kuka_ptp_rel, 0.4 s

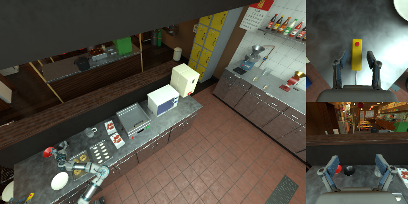R joints 115 66 -89 123 34 -56 -109, 590 -269 420, 99 8 -9, 8 -100 0, 96. L joints 104 72 -120 133 57 -38 -147, 439 214 35, 47 -40 -79, -65 -76 0, 56. Torso joints 324. Base. Camera -219 -754 1552, 55 -34 -77, -52 -86 1

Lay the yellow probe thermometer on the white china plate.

R: PTP_REL {A1 -0.06, A2 -0.01, A3 -0.03, A4 0.01, A5 -0.08, A6 0.00, A7 0.06}
L: PTP_REL {A1 -2.59, A2 -1.06, A3 0.64, A4 -1.23, A5 -2.15, A6 0.92, A7 1.16}
